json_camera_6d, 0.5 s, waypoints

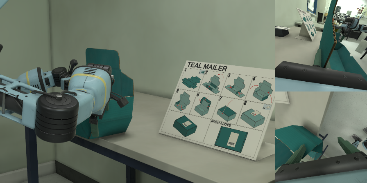R -123 95 1447, -3 69 73, -23 70 -67, 108. L -208 -8 1802, 66 28 -70, -75 16 -64, 3. Base. Camera 1235, -1 -98 -18
{"right": {"position": [-0.123, 0.095, 1.447], "rotation": [0.973, 0.186, -0.139, -0.231, 0.703, -0.672], "gripper": 0.108}, "left": {"position": [-0.208, -0.008, 1.802], "rotation": [0.065, -0.948, -0.311, -0.749, 0.160, -0.643], "gripper": 0.003}, "base": [0.000, 0.000, 0.000]}

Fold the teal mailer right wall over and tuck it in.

{"right": {"position": [-0.190, 0.080, 1.497], "rotation": [0.670, 0.411, -0.618, -0.725, 0.542, -0.425], "gripper": 0.110}, "left": {"position": [-0.206, 0.008, 1.799], "rotation": [0.101, -0.946, -0.308, -0.757, 0.127, -0.640], "gripper": 0.000}, "base": [0.000, 0.000, 0.000]}
